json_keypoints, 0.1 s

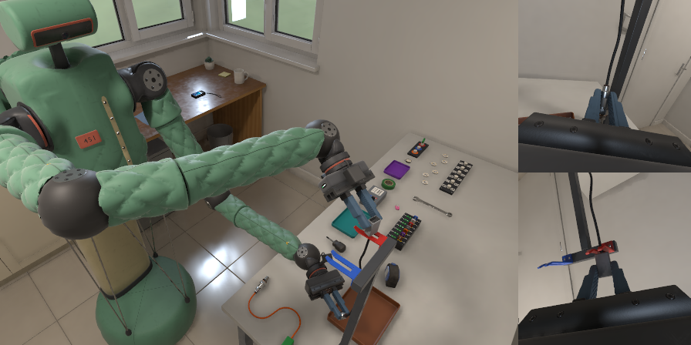R 994 113 535, 81 -32 -49, 36 93 0, 24. L 996 114 144, 85 -52 0, -52 -85 0, 15. Camera 1089 -411 1055, -46 62 -63, 80 60 0
{"right": {"points": [896.4, 150.7, 594.5, 985.6, 92.3, 535.2, 1001.6, 133.2, 535.3]}, "left": {"points": [893.3, 176.4, 144.8, 986.5, 98.7, 144.5, 1004.7, 128.3, 144.5]}}

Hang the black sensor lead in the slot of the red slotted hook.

{"right": {"points": [895.9, 150.7, 590.5, 989.6, 103.5, 531.3, 996.9, 122.2, 531.3]}, "left": {"points": [893.3, 176.2, 140.5, 990.2, 104.7, 140.0, 1000.8, 121.9, 140.0]}}
